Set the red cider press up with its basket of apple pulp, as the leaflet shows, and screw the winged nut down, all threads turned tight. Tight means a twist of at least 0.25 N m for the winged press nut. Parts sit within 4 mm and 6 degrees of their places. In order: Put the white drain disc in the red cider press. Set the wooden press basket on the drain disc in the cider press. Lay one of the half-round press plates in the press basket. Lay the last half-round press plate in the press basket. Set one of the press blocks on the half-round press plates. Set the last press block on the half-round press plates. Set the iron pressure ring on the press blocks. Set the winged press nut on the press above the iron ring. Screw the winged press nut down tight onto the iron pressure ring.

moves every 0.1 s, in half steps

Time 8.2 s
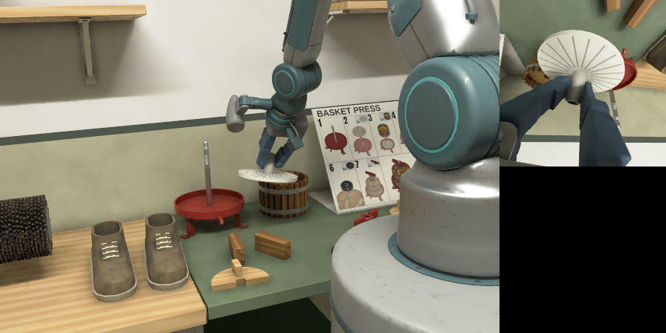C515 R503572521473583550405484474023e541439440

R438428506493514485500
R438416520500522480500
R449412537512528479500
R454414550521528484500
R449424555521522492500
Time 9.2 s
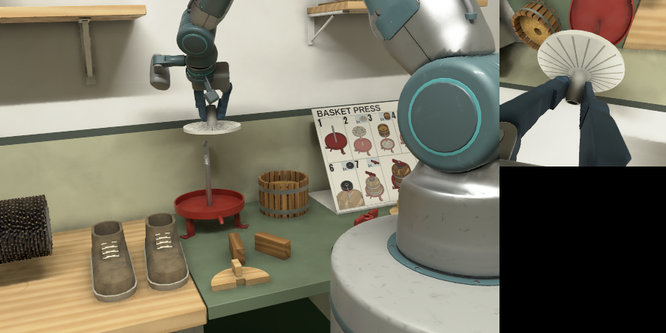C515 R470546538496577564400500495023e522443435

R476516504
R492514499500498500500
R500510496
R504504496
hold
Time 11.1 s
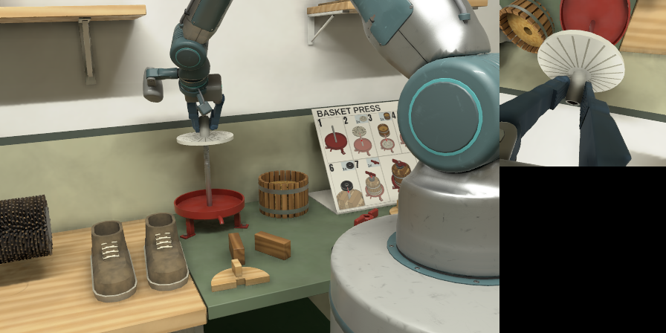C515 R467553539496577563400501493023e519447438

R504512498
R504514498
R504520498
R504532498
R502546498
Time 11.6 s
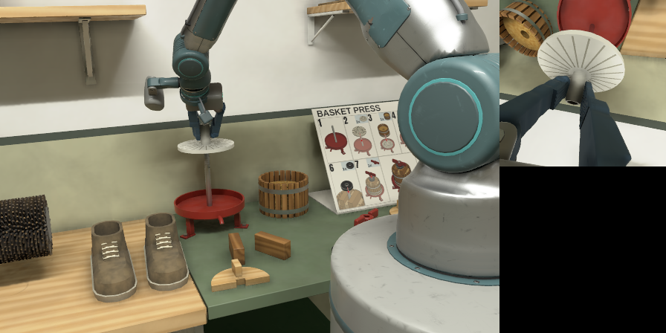C515 R467559539496577563400501493023e518449440

R502558498
R502562498
R504566498
R504566498
R504568498
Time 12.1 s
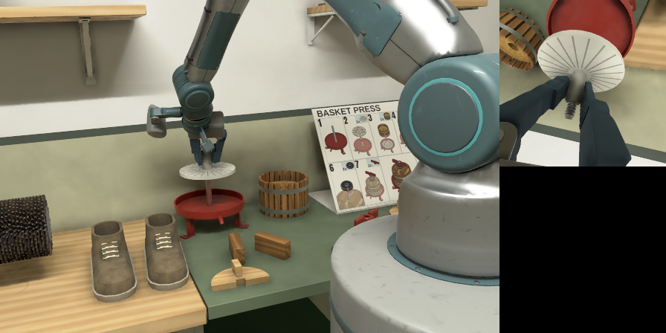C515 R467575539496577563400501493023e513458446

R502566498
R502566498
R502560498
R502550498
R502540498
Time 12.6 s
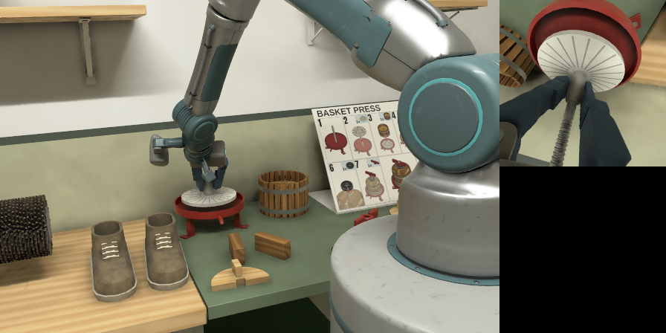C515 R467592539496577564400501493023e508468451

R502526498
R502518498
hold
hold
R502498498500500500500
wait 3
R502498498500500500513
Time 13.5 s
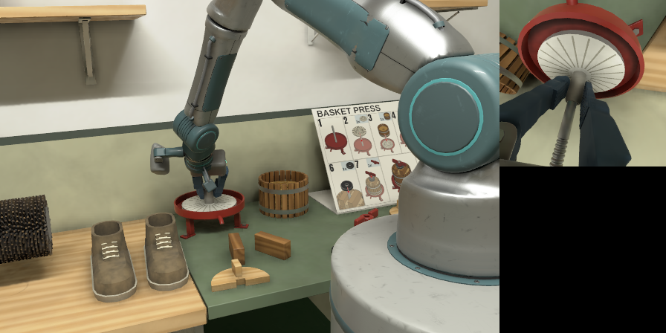C515 R467596539496577564400500493023e507471452

hold
hold
hold
hold
hold
R499486490500498500500
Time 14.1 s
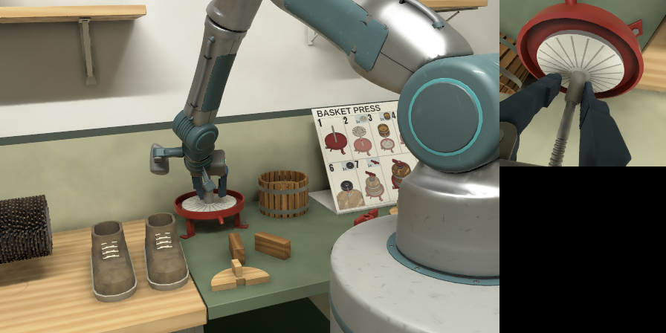C515 R466596539496577564400501493036e507471452

R494472482500496500500
R494458474
R495450470502496502500
R497438466502494502500
R502430460500490500500
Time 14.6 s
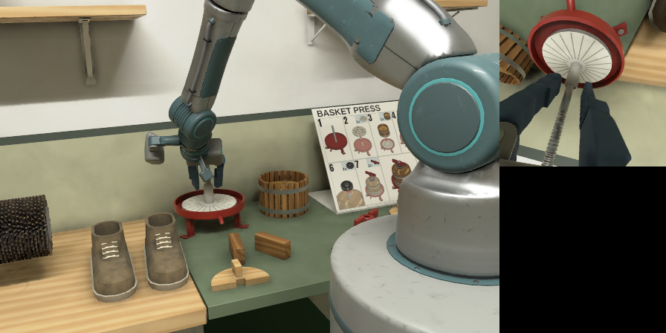C515 R464586533493576564401500489036e509462446

R520434460494484499500
R545452466489480495492
R573480481483474493500
R588504494481470492500
R589516506484468495500
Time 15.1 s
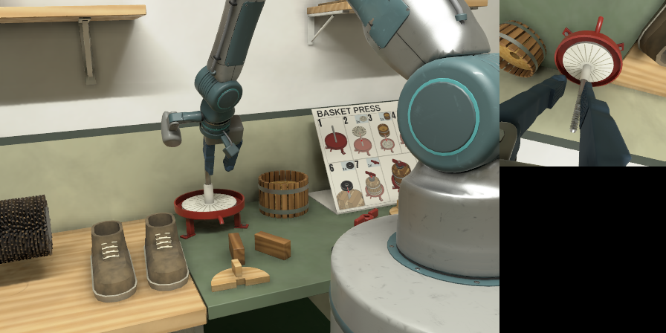C515 R476577526485583554405502470028e521449443

R580520513488468499500
R578522519492468501500
R577520529498468504500
R580516541507466507500
R581512551515466511500
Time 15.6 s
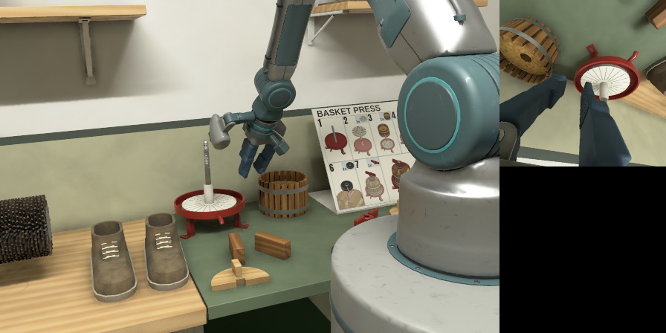C515 R495582533469584544417498444028e537450452

R575510551517474508500
R564510544511486505500
R543510530506496501500
R528512516502502500500
R513508507
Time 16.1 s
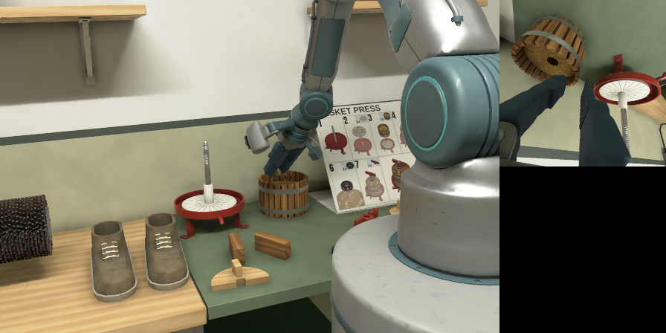C515 R509585543460579546424500435028e547455460

R506506503
hold
hold
hold
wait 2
R498498496
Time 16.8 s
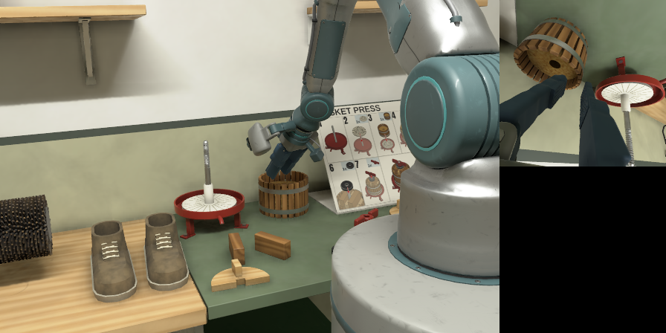C515 R510586544460579547424500435028e547456461

hold
hold
R500498496
hold
hold
R494508503
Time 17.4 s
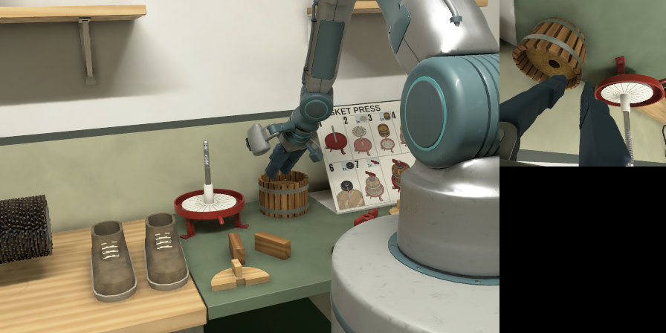C515 R509586544460579547424500435028e547456461

R487520511
R478536520502500502500
R474542526
R478540524
R486532521
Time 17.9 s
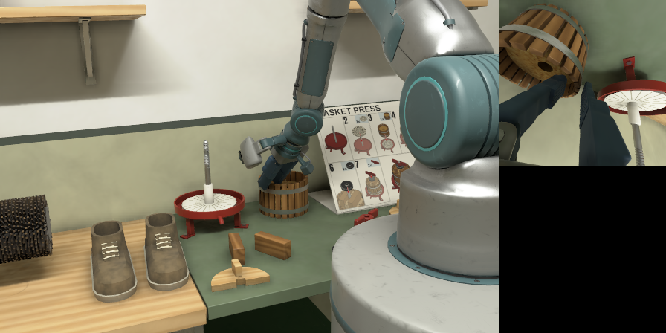C515 R504596550460579547424500435028e544465467

R491522515
R495514511
R498504504
hold
R502498498
R502498498500500500472
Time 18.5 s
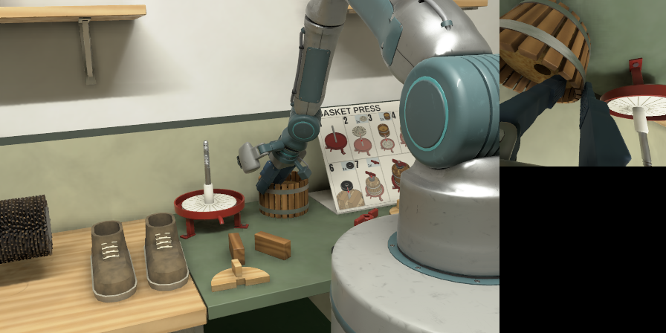C515 R503598552460578547424500435028e543469469

hold
hold
hold
hold
hold
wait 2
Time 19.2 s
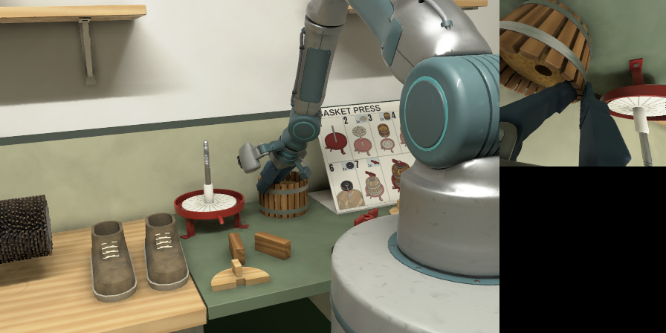C515 R503599552460579547424500435008e543469469

R500480496
R497462494
R489430487
R480406474
R468390461504496498500
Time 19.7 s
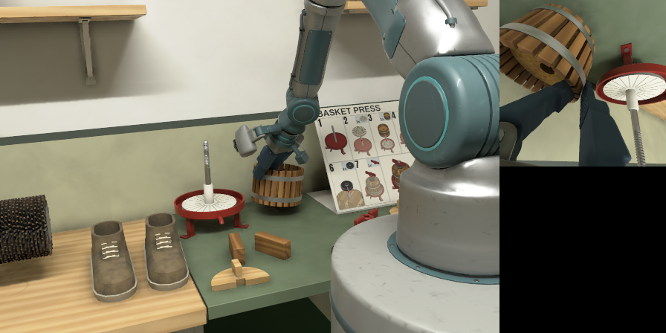C515 R501586549459579546424498435011e543461464

R464388455504492498500
R464386455504486498500
R464386459502482498500
R466382463502478498500
R467382467504476498500
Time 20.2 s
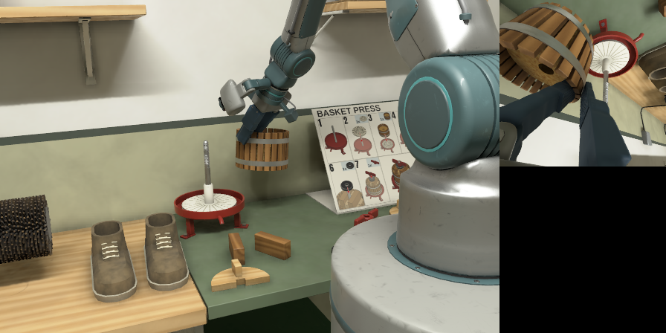C515 R491559538453579540433498425010e543444447

R463382467506476497500
R452390462504476498500
R434406458504476498500
R420424455504478498500
R409448452504480500500
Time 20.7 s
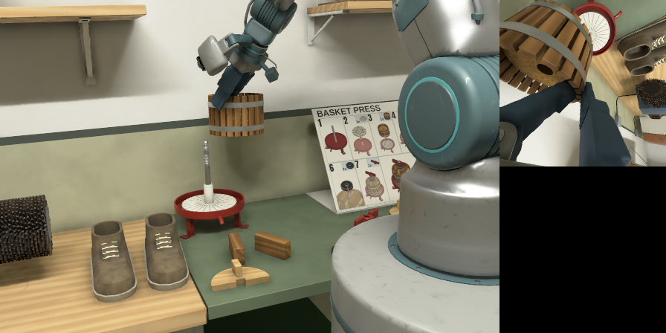C515 R476537529447579530449499414009e543435435

R409468454504482500500
R424490461504486500500
R443502471
R468510481
R487512489
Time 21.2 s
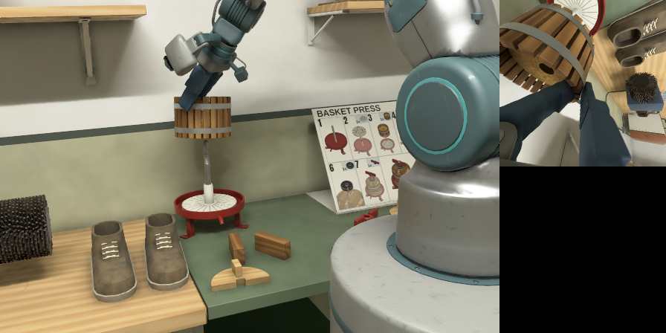C515 R460537521445579527456500410010e537436433

R500508496502498500500
R504502498
hold
R504494498
R504494498506500499500
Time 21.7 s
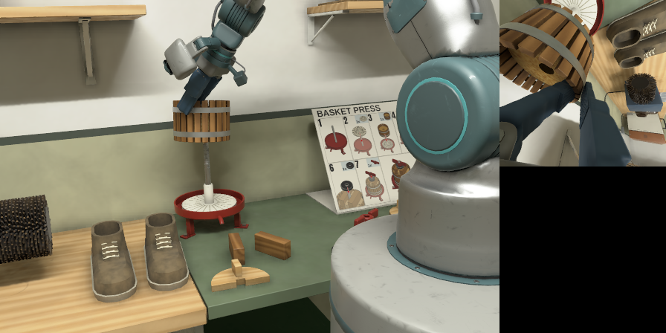C515 R460539521445579526457499410010e536437434

hold
hold
hold
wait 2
R506492499
hold
